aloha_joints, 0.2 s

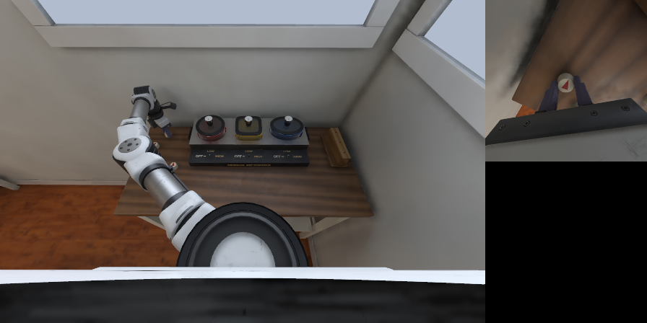R joints -54 82 93 39 92 81 57, 818 388 827, 1 0 -100, -67 -74 0, 30. Torso joints 676. Base. Head 0 57. Camera 240 0 1454, 54 0 -84, 0 -100 0
[-0.936, 1.430, 1.629, 0.676, 1.607, 1.414, 0.991, 0.27, 0.676, 0.000, 0.000, 0.000, 0.001, 0.996]

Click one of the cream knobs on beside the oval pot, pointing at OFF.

[-0.960, 1.485, 1.614, 0.732, 1.587, 1.468, 1.113, 0.00, 0.676, 0.000, 0.000, 0.000, 0.000, 0.996]
